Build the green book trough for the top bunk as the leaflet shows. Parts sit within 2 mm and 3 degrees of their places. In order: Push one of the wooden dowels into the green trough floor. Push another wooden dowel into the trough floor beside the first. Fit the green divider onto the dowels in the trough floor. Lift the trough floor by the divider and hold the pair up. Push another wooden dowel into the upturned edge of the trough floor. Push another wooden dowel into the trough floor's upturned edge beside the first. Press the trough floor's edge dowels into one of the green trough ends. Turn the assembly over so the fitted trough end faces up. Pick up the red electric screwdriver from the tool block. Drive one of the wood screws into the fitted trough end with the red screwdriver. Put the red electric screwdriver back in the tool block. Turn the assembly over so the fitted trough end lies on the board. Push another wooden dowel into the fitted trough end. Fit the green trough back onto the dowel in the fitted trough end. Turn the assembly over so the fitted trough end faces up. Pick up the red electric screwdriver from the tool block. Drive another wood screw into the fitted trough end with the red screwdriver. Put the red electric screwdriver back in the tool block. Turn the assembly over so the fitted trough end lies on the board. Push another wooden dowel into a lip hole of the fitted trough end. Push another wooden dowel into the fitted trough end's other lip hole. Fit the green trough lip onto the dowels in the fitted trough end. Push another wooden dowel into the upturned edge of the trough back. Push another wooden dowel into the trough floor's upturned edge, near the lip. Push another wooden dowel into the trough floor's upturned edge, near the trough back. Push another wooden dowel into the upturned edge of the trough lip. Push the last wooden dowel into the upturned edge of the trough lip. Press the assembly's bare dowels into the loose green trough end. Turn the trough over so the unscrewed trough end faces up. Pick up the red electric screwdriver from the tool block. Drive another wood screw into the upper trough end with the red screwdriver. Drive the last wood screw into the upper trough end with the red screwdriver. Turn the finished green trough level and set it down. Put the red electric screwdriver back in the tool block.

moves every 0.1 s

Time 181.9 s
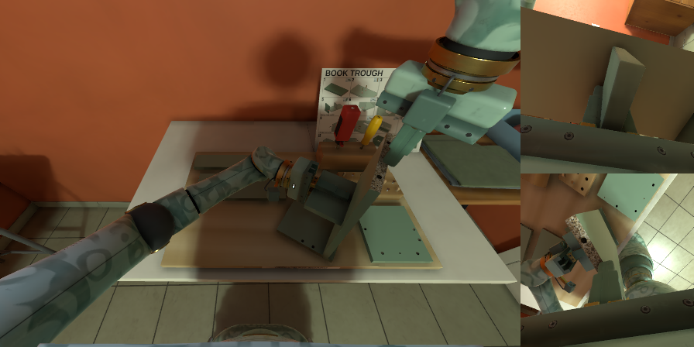C550 R550557305499600500571501429000e615501272 L546593309585500447500600500015e445586291 E500550

R500489501
R500476500 L500499500
R500469501501501499540
R503475516500506499540
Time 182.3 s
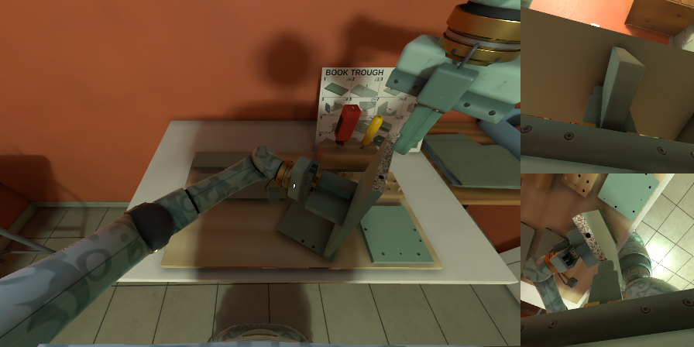C550 R550549306500600500570500429000e613497269 L546593308585501447499600500015e444586291 E500550

R505484533500511499540
R507497543500514498529
R508507547500514498500
R509514549500514499500
